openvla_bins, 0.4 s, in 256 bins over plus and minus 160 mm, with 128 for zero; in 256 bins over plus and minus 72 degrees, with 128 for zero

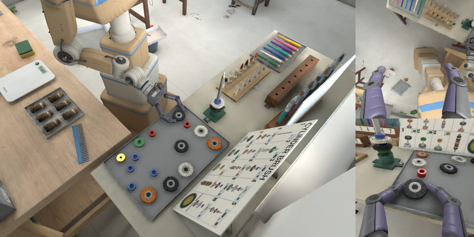R 1 -17 955, 76 65 6, -56 69 -46, 51, tips 0 -33 146, 0 34 146. L 195 -685 845, -1 55 84, -37 77 -51, 126, tips 0 75 146, 0 -74 147. Base. Camera 804, 1 -55 -83

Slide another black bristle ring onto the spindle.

137 104 91 128 126 126 72 128 128 128 128 128 128 128 128 128 128 128 128 255 128 128 128 128 128 128 128 128 128
